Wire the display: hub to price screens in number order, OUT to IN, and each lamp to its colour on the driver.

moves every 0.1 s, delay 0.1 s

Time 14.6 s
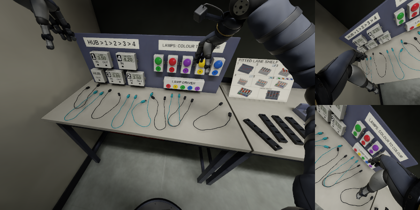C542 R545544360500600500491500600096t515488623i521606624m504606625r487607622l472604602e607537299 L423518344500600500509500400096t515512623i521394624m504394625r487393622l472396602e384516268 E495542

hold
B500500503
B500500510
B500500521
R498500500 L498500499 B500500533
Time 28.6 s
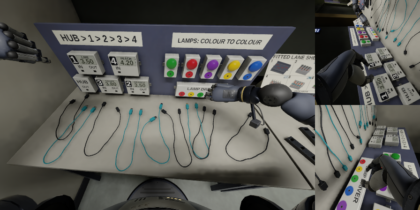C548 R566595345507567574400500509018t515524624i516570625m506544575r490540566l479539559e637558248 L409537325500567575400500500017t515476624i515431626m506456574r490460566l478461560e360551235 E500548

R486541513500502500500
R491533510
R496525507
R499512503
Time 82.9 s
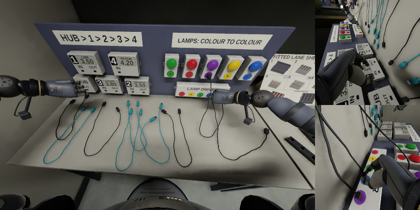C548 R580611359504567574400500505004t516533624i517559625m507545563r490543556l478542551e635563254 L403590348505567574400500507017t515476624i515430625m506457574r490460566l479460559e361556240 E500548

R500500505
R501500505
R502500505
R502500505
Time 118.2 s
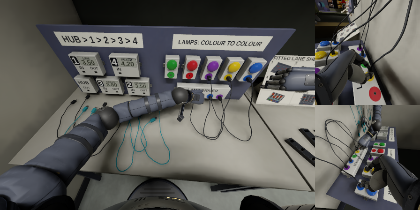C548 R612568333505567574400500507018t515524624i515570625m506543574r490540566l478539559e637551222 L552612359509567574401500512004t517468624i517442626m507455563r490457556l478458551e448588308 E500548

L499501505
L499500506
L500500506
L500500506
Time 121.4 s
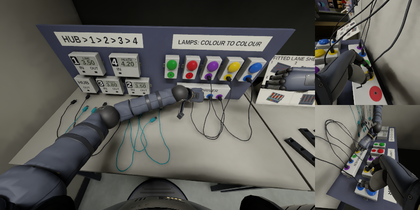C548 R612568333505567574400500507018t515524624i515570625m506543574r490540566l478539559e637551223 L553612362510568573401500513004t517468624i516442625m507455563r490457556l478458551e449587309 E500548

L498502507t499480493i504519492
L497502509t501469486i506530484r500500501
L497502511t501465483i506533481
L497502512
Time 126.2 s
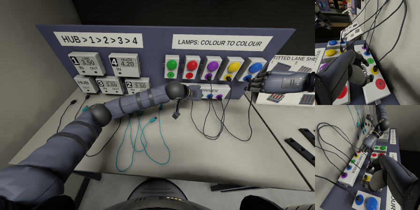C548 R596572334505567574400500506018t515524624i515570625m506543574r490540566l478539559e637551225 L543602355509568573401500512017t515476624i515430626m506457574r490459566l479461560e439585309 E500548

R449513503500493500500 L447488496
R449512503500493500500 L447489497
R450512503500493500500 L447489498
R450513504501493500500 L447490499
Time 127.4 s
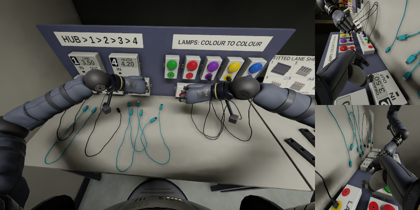C548 R530589338481567572403500475018t515524624i515570625m506543574r490540566l478539559e629559271 L475587352508567574401500510017t515476624i515430626m506457574r490459566l479461560e381573284 E500548

R450513504500493500500 L448490499
R450513504500493500500e467509539 L448490499
R450513503500493500500e465508536 L448490499499499500500
R450512503501493500500e462509533 L448489499
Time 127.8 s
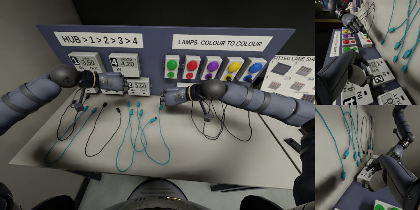C548 R508595340474567569406500465018t515524624i515570625m506543574r490540566l478539559e615564289 L453583351507567574401500510017t515476624i515430626m506457574r490459566l479461560e369567268 E500548

R450513503501493501500 L448489499
R450513504500493501500 L448490499
R450513504500493500500 L448490499500499500500
R450513504500493500500 L448490499
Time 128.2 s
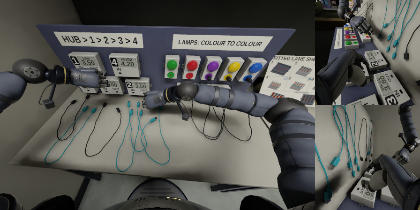C548 R485601341467567566411500455018t515524624i515570625m506543574r490540566l478539559e598569302 L430578351507567574400500509017t515476624i515430626m506457574r490459566l479461560e363561254 E500548

R450513503500493500500 L448490498
R450513503501494500500 L448490498
R450513503501494501500 L448489499
R452515504500496501500e454505509 L449490499
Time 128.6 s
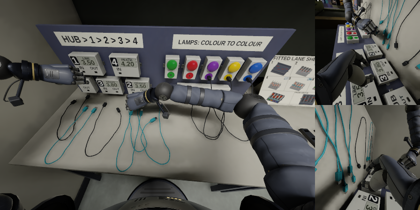C548 R463606343461567563415501447018t515524624i515570625m506543574r490540566l478539559e578572310 L407574350507567574400500509017t515476624i515430626m506457574r490459566l479461560e361557245 E500548

R456517505 L451491499500499500500
R466517504 L459492499
R479517504 L470494499
R490513503 L483497500
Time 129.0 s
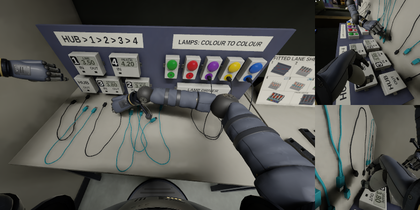C548 R444613345458567561417500444018t515524624i515570625m506543574r490540566l478539559e560575312 L387570349506567574400501508017t515476624i515430626m506457574r490459566l479461560e361555243 E500548

L494499501
hold
hold
R501500501
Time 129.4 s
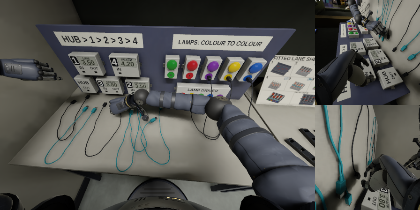C548 R441617345458567561417500444018t515524624i515570625m506543574r490540566l478539559e557577312 L382569349506567574400500508017t515476624i515430626m506457574r490459566l479461560e361556244 E500548

R499504503500499500500
R498508505
R498512506501499500500
R498514505t500503500i500497500
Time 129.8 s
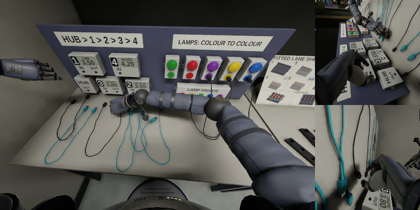C548 R441619347458567561418500443018t515524624i515570625m506543574r490540566l478539559e556578312 L382569349506567574400500508017t515476624i515430626m506457574r490459566l479461560e361556244 E500548

R498514503t500504500i500496500
R499511502i500496500
R500507500t500503500i500496500
Rt500503500i500496500
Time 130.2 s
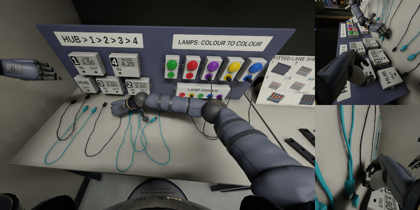C548 R440624348457566561418500442013t515527624i515567625m506543574r490540566l478539559e554581311 L382569349506567574400500508017t515476624i515430626m506457574r490459566l479461560e361556244 E500548

Ri500495500
Rt500503500i501495500
Rt500503500i501495500m500500501
Rt500503500i501495500
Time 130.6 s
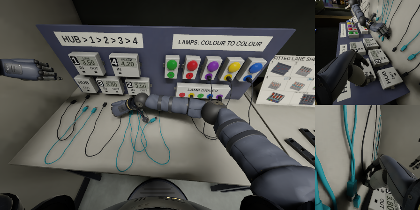C548 R440625348457566561418500443007t515530624i515562625m506543574r490540566l478539559e554582311 L382569349506567574400500508017t515476624i515430626m506457574r490459566l479461560e361556244 E500548

R500498501t500499500i500499500
R500491500500502500500t500506499i500493498m500500499r500500499
R500481500500504500500t501513496i502488495m500500497r500500497l501500497 L501500500
R500469499500507500500t501517495i502484494 L505506500
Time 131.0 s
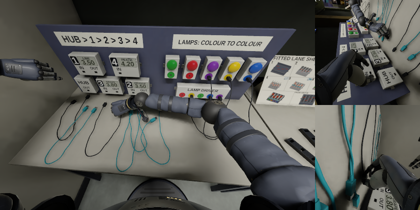C548 R440623348458566562418501443006t515530624i516559626m506543574r490540566l478539559e554581311 L382569349506567574400500508017t515476624i515430626m506457574r490459566l479461560e361556244 E500548

R499459499500509500500i503485494m500500497r500500497 L511513501500499501500
R500453499500511500500t502517494i503484494m500500497r500500497l501501498 L519523503500494501500
R503450499500512500500m500500497l501501498 L526530504500489500500
R510451497500512500500t502516495m500500497r500500497l500500498 L530536504500486500500
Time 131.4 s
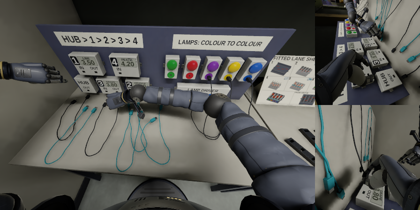C548 R440607348466566567411501454004t515532624i516558625m506543570r490540562l479540556e555574313 L386575350503567574400499504017t515476624i515430626m506457574r490459566l479461560e361555242 E500548

R518454496500512500500m500500497r500500497l500500498e511478504 L532538504500485500500
R526459496500512500500e517479503 L533538504500485500500
R531464496499512500500m500500497r500501497l500501498e520481502 L533537505500485500500
R531471496499511500500 L530534505501486500500e501511511
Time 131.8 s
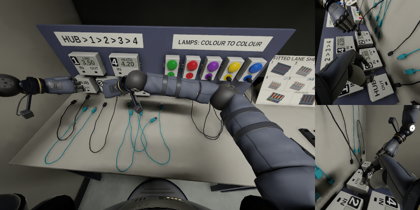C548 R448587347479566572404501471003t515532624i516558625m506544567r490540559l479540553e559565315 L399591352486568572402499482017t515476624i515430626m506457574r490459566l479461560e361555240 E500548

R530476496500509500500m500500497l500501498 L526531504501487500500e502510514
R532478496500509500500 L524529504501488500500
R538480495500511500500m500501498r500502499 L524533505500489500500
R542480495500512500500 L522533506500490500500
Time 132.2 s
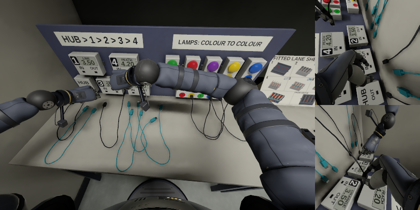C548 R462576345489567574401500486003t515532624i516558625m507544564r490541557l478541551e568559314 L410605354473567569407499464017t515476624i515430626m506457574r490459566l479461560e362561246 E500548

R542482494500511499500 L514526506
R538485495500510499500 L507518504501498500500
R529488496500508500500
R519492497500505500500 L500502500
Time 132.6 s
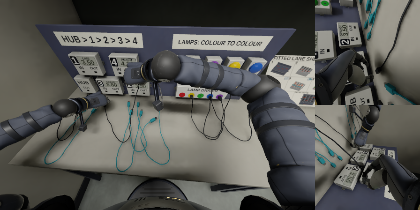C548 R480568343502566575400500502004t515532624i516558625m507545563r490542556l478541551e580554312 L416617356467567566411500455017t515476624i515430626m506457574r490459566l479461560e364569252 E500548

R509496498
hold
hold
hold
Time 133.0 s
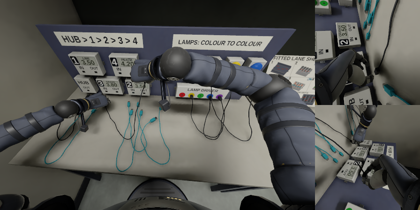C548 R486566342505566575400500506004t515532624i516558625m507545563r490542556l478541551e584553311 L417617356467567567411500455017t515476624i515430626m506457574r490459566l479461560e364570252 E500548

hold
L499503503500499500500
L497508506500498500500
L496512508500498500500
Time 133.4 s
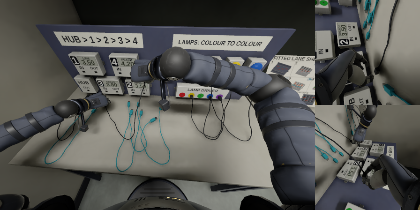C548 R485566342505566575400500506004t515532624i516558625m507545563r490542556l478541551e583553311 L416618357466567566411500455017t515476624i515430626m506457574r490459566l479461560e364570252 E500548

L496513507500498499500t500497501i500505500
R500500500 L498513505t500496501i500506500
L499512502500499500500t500495500i500506500
Lt500494500i500506500
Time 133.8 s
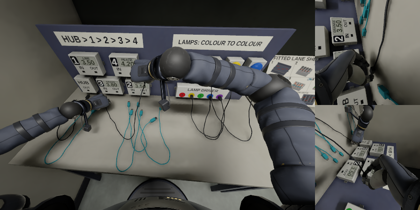C548 R485566342505566575400500506004t515532624i516558625m507545563r490542556l478541551e584553311 L415623360465567565412501452014t515474625i515433626m506457574r490459566l479461560e366573254 E500548

L500502500t500494500i501506500
Li501506500
Lt500494500i501505500
Lt501494498i501507498m500500499l500500499
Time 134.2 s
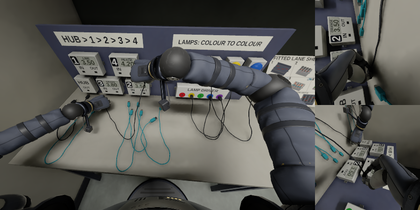C548 R485566342505566575400500506004t515532624i516558625m507545563r490542556l478541551e583553311 L415625360465567565412500452005t515468625i516439626m506457574r490459566l479461560e366574254 E500548

Rt503516495r499501499 L500500500t501487496i502513495m500500497r500500497l500500497
R501500500 L500499500t502482493i503518492l501500497
R510500501 L500491500500501500500m500500497r500500497
R520501503 L500480500500503500500t502481493i503518493m500500497r500500497l501499498
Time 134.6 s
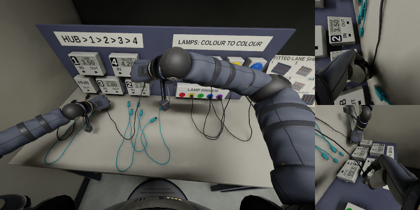C548 R486566342505566575400500506004t516532624i516558625m507545563r490543556l478542551e584553311 L415625360465567565412500452003t515467625i516441625m506457572r490459563l479461557e366574254 E500548

R534502505 L500467500500504500500m500500497l501500498
R544503507 L501458499500505500500t502482494m500500497r500500497l500500498
R551503507 L503453499500506500500m500500497r500500497l500500498
R553503508499500500500 L506451498500506500500
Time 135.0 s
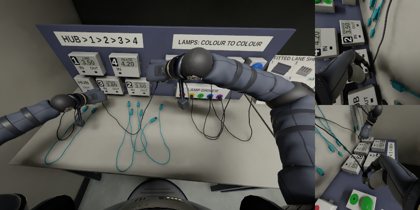C548 R501567345505566575400500506004t516532624i516558625m507545563r490543556l478542551e596556305 L415610360469567567409500458003t515466624i517441626m506456568r490460560l479460555e364568253 E500548

R553503508 L515453496500507500500m500500497r500499497l500499498
R553503508e540500462 L523457494499507500500
R553504508 L531460493499507500500m500500497l500499498
R553504509 L535464493500506500500m500499498r499499499
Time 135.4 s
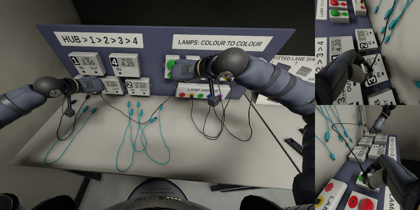C548 R524569348505567574400500506004t516532624i516558625m507545563r490543556l478542551e616558290 L423590358476567570405500467003t515467624i517441626m506456565r491459557l479459552e364563254 E500548

R552507509 L538467492500506500500
R551512508 L539469492500506500500
R545523507 L541472491500506500500
R536534505 L543476491500507500500
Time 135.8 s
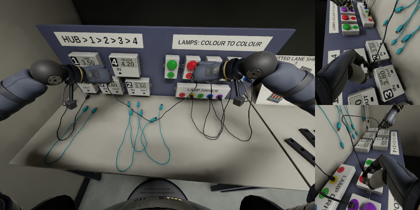C548 R547573352505567574400500506004t516532624i516558625m507545563r490543556l478542551e628559272 L439576355482567572403500476003t515467624i517441626m506455563r490458556l478459551e367564264 E500548

R522545503 L545480491500507500500e515497531
R512551501 L547484490500507500500
R511552500 L547488490500506500500
R515550499 L548492490500506499500
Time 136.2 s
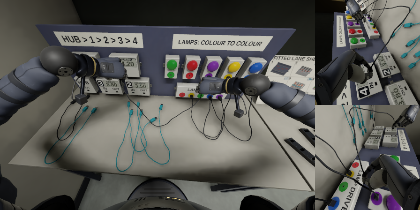C548 R556592353505567574400500506004t516532624i516558625m507545563r490543556l478542551e632562262 L460568350490567573401500486003t515467624i517441626m506455563r490458556l478459551e374563278 E500548

R521546501t500516495i502483494 L549496489500507499500
R524539505e502500493 L550498489500507500500
R518525512e500502500 L550499489500506500500
R510511516e497505507 L548500489500506500500
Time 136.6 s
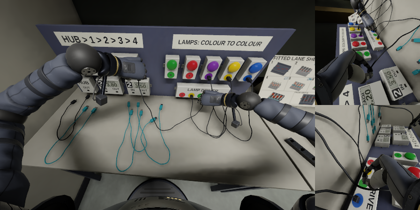C548 R564611355505567574400500506004t515532624i516558625m507545563r490543556l478542551e634565257 L481566346497567574400500496003t515467624i517441626m506455563r490458556l478459551e386563292 E500548

R503504511 L546500490500507500500
L542500491500506500500t503482494m500499499r500499499l500499499
R500499500 L534500492500504499500
L524500494501503499500
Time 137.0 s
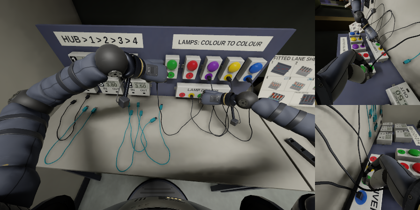C548 R566613359505567574400500506004t515532624i516558625m507545563r490543556l478542551e633566259 L501566342503567574400500505004t516467624i517441626m506455563r490458556l478458551e401562303 E500548

L511500497500502500500
L503500499500501500500
L499500500
hold
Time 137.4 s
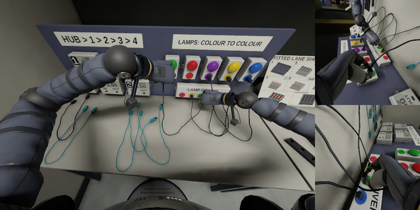C548 R566613359505567574400500506004t515532624i516558625m507545563r490543556l478542551e633566259 L506566341505567574400500507004t516467624i517441626m506454562r490457556l478458550e406562306 E500548

hold
hold
R499501502
R498501503
R499500505
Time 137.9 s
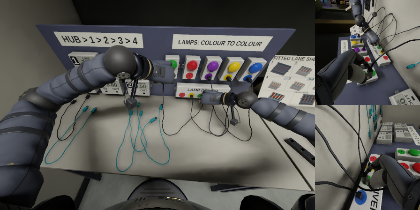C548 R566613359505567574400500506004t515532624i516558625m507545563r490543556l478542551e632566260 L505566341505567574400500507004t516467624i517441626m506454562r490457556l478458550e406562306 E500548

R500499506
R501500505
R501500505
R501500505
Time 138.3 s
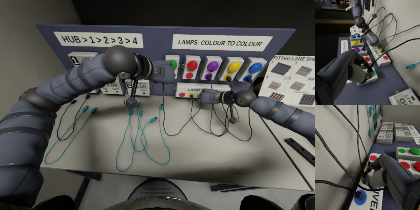C548 R566613361505567574400500506004t515532624i516558625m507545563r490543556l478542551e632567261 L505566341505567574400500507004t516467624i517441626m506454562r490457556l478458550e406562306 E500548

R502500506
hold
hold
R503500507t502521493i504479491
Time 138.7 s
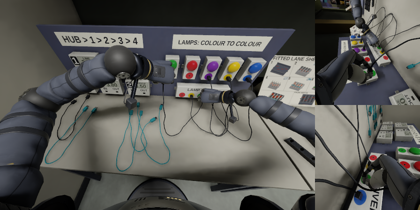C548 R566613362505567574400500506004t516532624i516558625m507545563r490543556l478542551e632568263 L505566341505567574400500507004t516467624i517441626m506454562r490457556l478458550e406562307 E500548

R503500509t503532486i506469484m500500501r500500501
R504501511t504535483i508465480
R504501511t504535483i507465480 Lt504482494
R505501512t503535483m500501500r500500499
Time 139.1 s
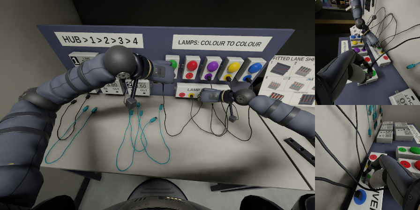C548 R566613363504567574400500506003t517534624i516558625m507545563r490543556l478542551e631568264 L505566341505567574400500507004t516467624i517441626m506454562r490457556l478458550e406562307 E500548

R506501514i507464480
R507501515
R508501517
R508503516
